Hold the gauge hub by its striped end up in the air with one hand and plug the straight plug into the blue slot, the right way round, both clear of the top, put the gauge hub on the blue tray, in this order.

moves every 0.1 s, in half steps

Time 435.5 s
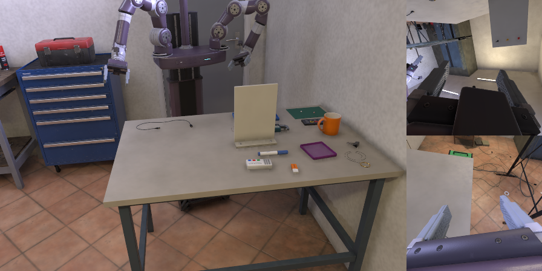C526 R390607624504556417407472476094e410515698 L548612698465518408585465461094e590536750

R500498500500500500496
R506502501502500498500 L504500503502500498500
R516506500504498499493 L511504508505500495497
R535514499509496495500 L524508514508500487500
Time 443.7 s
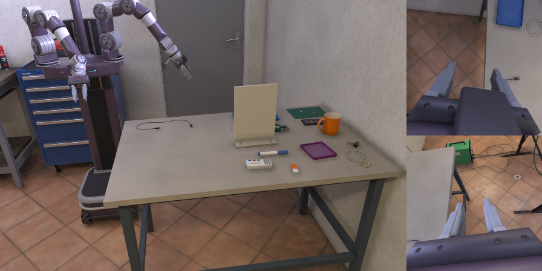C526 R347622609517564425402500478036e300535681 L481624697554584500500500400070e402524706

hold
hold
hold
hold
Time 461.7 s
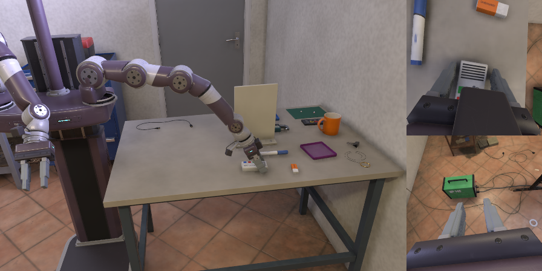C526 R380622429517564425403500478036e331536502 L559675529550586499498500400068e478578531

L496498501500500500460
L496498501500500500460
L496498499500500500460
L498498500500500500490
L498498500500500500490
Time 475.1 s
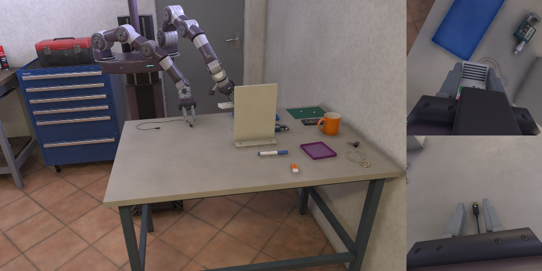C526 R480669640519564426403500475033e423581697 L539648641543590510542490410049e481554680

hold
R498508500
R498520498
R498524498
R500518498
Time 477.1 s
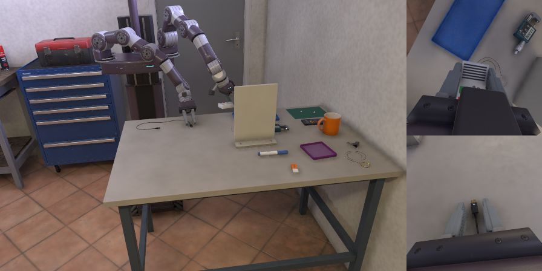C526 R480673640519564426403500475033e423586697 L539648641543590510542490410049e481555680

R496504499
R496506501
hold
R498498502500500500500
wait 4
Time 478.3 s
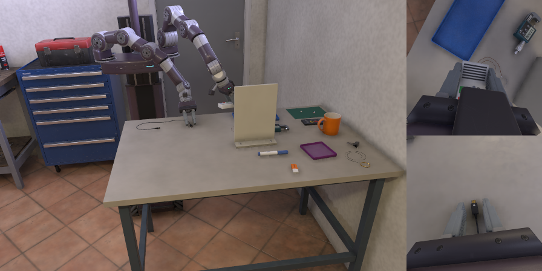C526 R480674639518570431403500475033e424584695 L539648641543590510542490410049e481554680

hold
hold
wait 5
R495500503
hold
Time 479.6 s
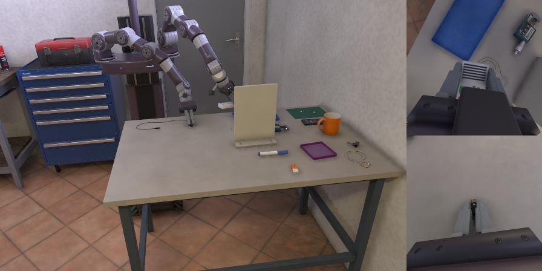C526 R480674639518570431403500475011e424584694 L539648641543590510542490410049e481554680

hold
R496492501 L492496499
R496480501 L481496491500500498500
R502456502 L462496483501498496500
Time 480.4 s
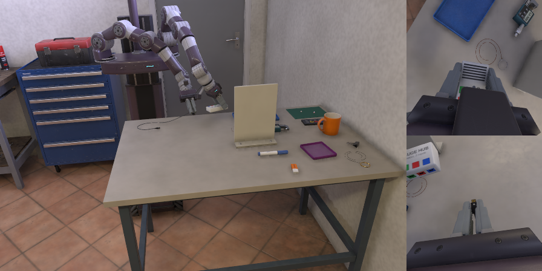C526 R484657641526566430406501466011e423569696 L523647632548587511543487411049e471555676

R548438491485480494500 L455498477501498496500e476504481
R542458478491486495500 L475498488e490496484
R526478473496492497500 Le497496493
R511492479 L496498499
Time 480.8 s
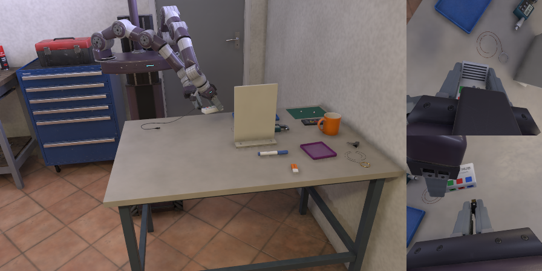C526 R493648637535561429410501456011e423567694 L517648629550586512544487411049e468555673

hold
hold
hold
hold
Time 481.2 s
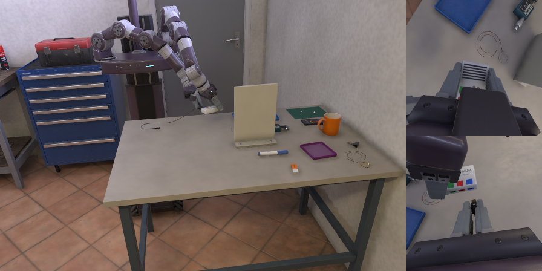C526 R493648636535560429410501456011e423567694 L517648629550586512544487411049e468555673

R503496494
R508492489
R508492487
R508492487
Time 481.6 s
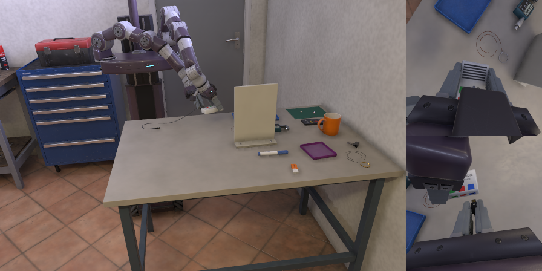C526 R495647633535560429410501456011e424568693 L517648629550586512544487411049e468555673

R506494489
R503494490
hold
hold
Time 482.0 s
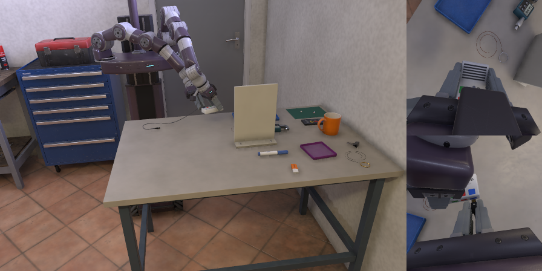C526 R496647631535560429410501456011e424569691 L517648629550586512544487411049e468555673

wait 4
R498496502
hold
hold
R498498502
hold
R498498500
R500498498
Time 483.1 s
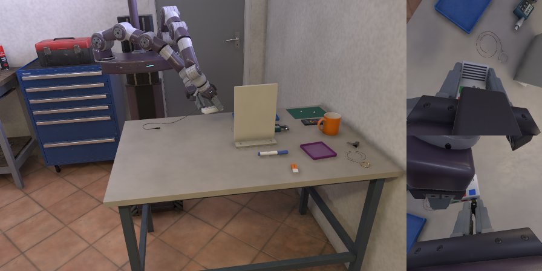C526 R496647631535560429410501456011e424569691 L517648629550586512544487411049e468555673

R501496494
R501496492
R504496488498500500500
R504496484496498497500
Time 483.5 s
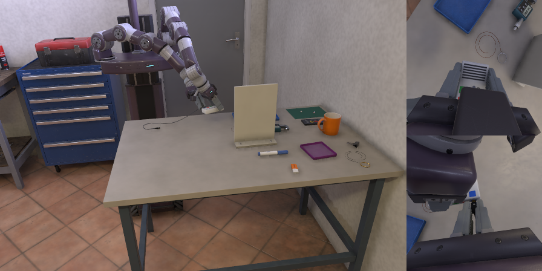C526 R497646629535560428410500456011e424570691 L518647628550586512545486412049e468555673

R506496485495498495500
R504496484
R501496494
R498496502500500500500
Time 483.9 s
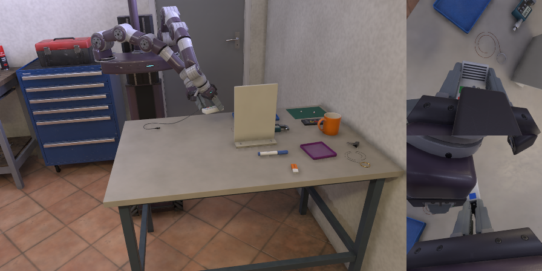C526 R498646628536559428411501455011e424571690 L518647628550586511545485412049e468556672

R495498507502502502500
R495498509
R495498507502500500500
hold
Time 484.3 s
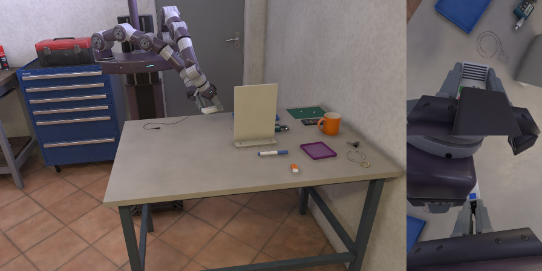C526 R497646629535560429410500456011e424570691 L517648629550586512544487411049e468555673

R498498502500500500500
R498498502
R498498502500500500517
hold
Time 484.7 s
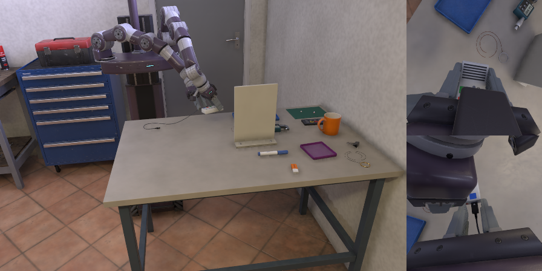C526 R497646629535561429410500456026e424570691 L517648629550586512544487411049e468555673

hold
hold
R495496503
R492494511
R485490522
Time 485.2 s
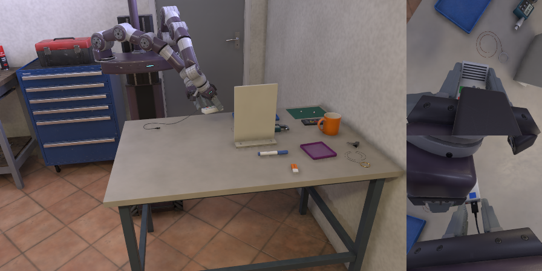C526 R497646630535561429410500456028e424569691 L517648629550586512544487411049e468555673

R469484536502500500500
R449478543506500503500 L499496504
R425476532511500506500 L507498509
R407478517515500508500 L518502515500502500500
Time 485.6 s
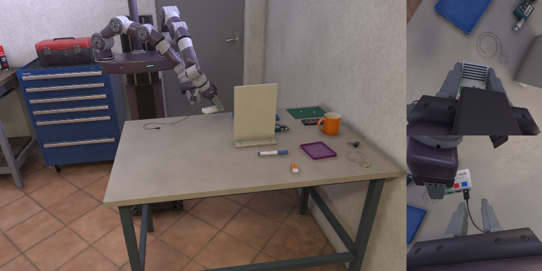C526 R487642637535564431410501455028e420557694 L518648629550586512544487411049e468555673

R400480510519500511500 L539510526502504500500
R400480508519500511500 L559516539504506503500
R408480509517500510500 L576518549506506503500
R418482509515500510500 L583518554506506503500
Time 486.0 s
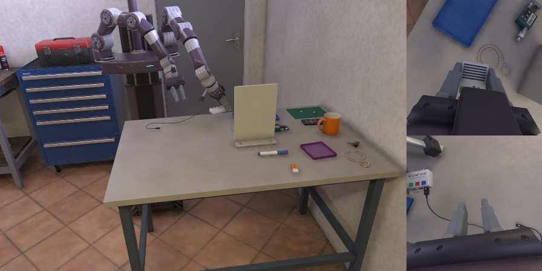C526 R466638639531574440411500455028e409541692 L530651637549586513541490409049e475557676

R439486505511500508500 L583520554506508501500
R459492504507500505500 L586520552504508501500
L586522552504508503500
R492500503 L585522554506506503500
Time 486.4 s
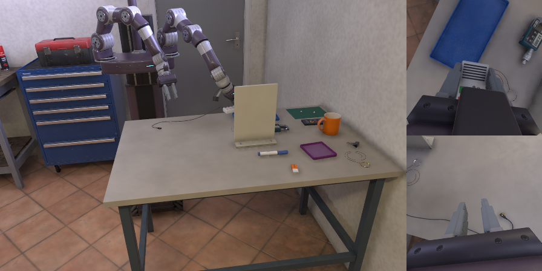C526 R458636640528578445411500454028e405535691 L549657648547587514536495407049e487561680

L585520554506506501500
L582520552506508501500
L567526544504506501500
L550534533502504500500
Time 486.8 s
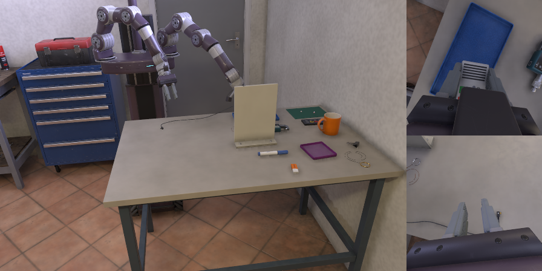C526 R458636640528578445411500454028e405535691 L566663658546587516532500405049e498569684

L528540518
L507540507500502498500
L498530502
L496518501
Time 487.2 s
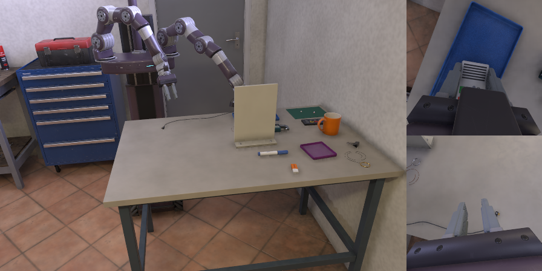C526 R458636640528579445411500454028e405535691 L570671661547587516531501405049e500577685

L498510502
L500508502
L498504502
hold
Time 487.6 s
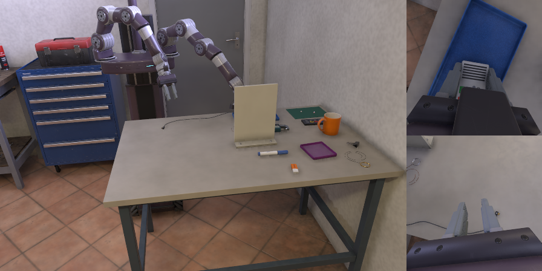C526 R457636640528578445411500454028e405535691 L570674661547587516531501405049e500580685

hold
hold
L498498502
L498500502500500500514
hold
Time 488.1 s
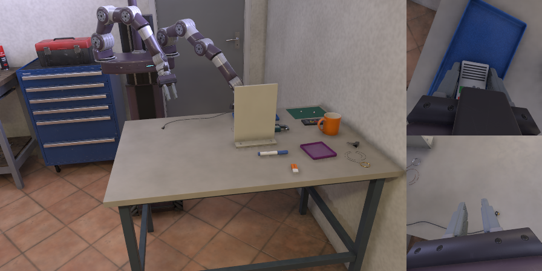C526 R457636640528578445411500454028e405535691 L570674661547587516531500405055e500580685

hold
hold
L498496502
L494486501
L490472501
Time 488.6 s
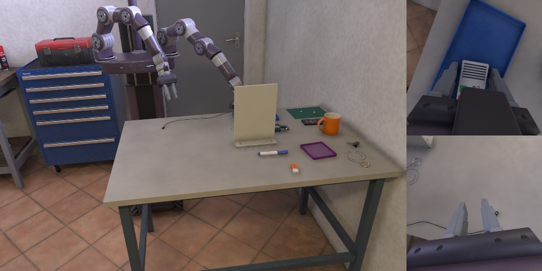C526 R458636640528579445411500454028e405535691 L569673661547587515531500405063e500579685

L483448504
L474430511
L462424529
L451428548
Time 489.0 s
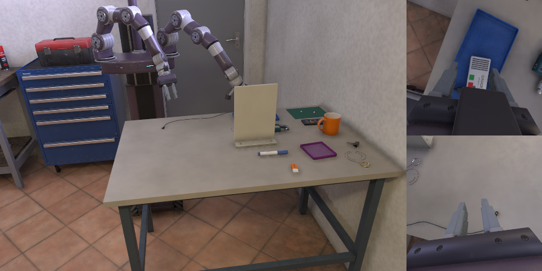C526 R457637640528579445411500454028e405535691 L563659664547587515530500405063e496564687

L450436554
L455446550
L466460538
L479474523
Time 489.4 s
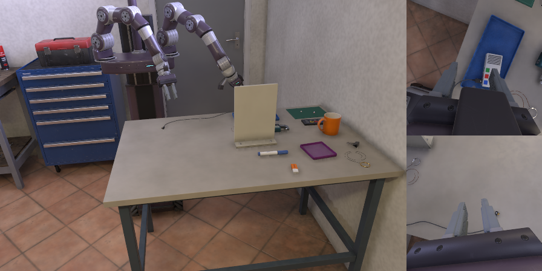C526 R457636640528579445411500454028e405535691 L555649673547587515530500405063e489550694

L488488510
L495496505
hold
hold
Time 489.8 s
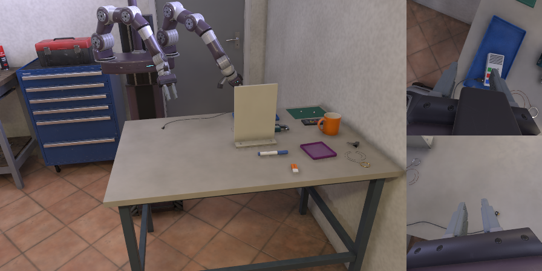C526 R458636640528579445411500454028e405535691 L554648674547587515531500405063e488548695

hold
hold
hold
hold
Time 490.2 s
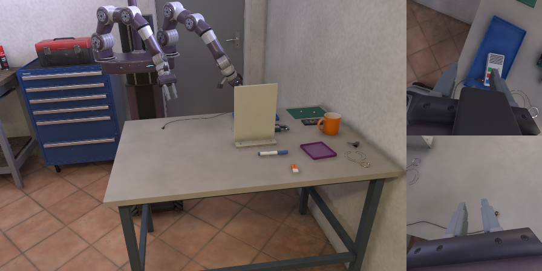C526 R457636640528578445411500454028e405535691 L554648674547587516531501405063e489548695

hold
hold
hold
hold
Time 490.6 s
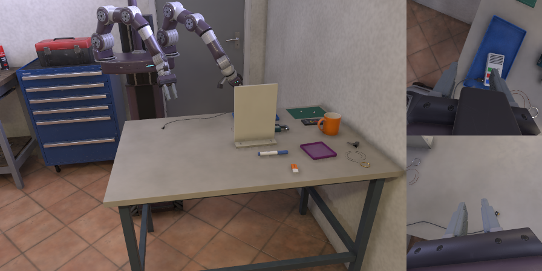C526 R457636640528578445411500454028e405535691 L554648674547587516531501405063e489548695

done
